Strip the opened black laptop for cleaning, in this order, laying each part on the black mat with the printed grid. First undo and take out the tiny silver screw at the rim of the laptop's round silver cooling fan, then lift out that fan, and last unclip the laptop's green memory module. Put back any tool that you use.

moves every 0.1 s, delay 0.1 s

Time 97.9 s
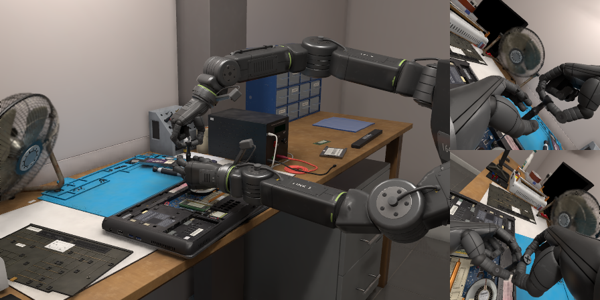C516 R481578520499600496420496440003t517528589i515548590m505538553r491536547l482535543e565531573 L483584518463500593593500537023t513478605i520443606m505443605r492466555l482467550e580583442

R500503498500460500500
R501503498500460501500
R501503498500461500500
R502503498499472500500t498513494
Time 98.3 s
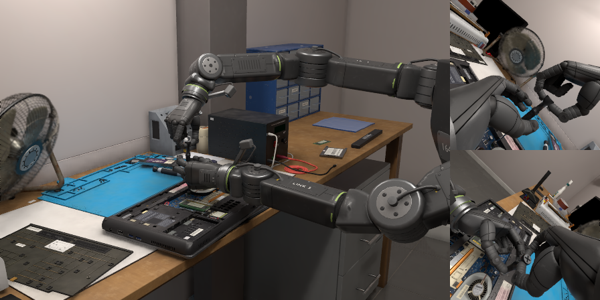C516 R481578520500600496449496414003t517527589i515548590m505538553r491536547l482535543e561535568 L483584518463499593593500537023t513478605i520443606m505443605r492466555l482467550e580583442

R502503498499484500500
hold
hold
hold
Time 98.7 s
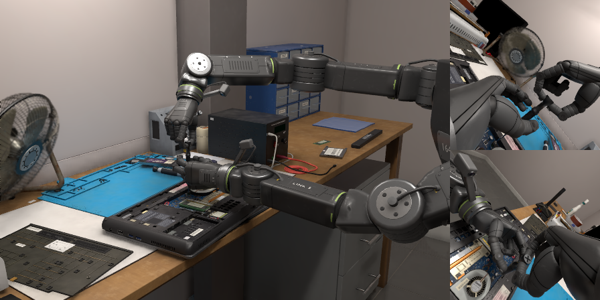C516 R481578520501600495466495406003t517528589i515548590m505538553r491536547l482535543e558538561 L483583518463499593593500537023t513478605i520443606m505443605r492466555l482467550e580583442

hold
R501501499
R501498500501502500500
R502498500501515500500
R503498499501531500500e515488530
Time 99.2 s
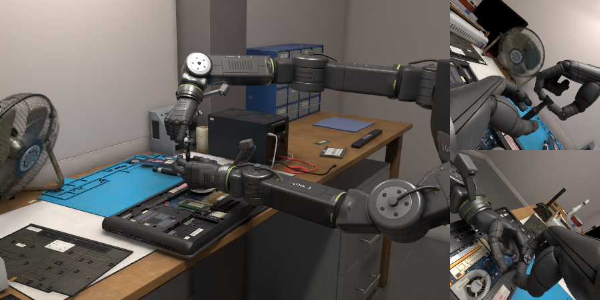C516 R481577520501600495466496406003t517528589i515548590m505538553r491536547l482535543e558538561 L483584518463499593593500537023t513478605i520443606m505443605r492466555l482467550e580583442

R504499499500542500500
R505499498499547501500
R504499498499548501500e514473516
R503499498499549501500e509468504
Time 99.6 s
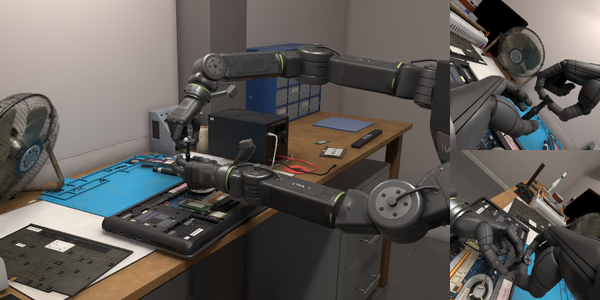C516 R481577520500600497432497427003t514528589i515548591m505538553r491536547l482535543e563533571 L482584518463499593593500537023t513478605i520443606m505443605r492466555l482467550e580583442

R502499499499549501500
R502499499499549501500
R501499500500549501500
R501499500500550501500e490489475
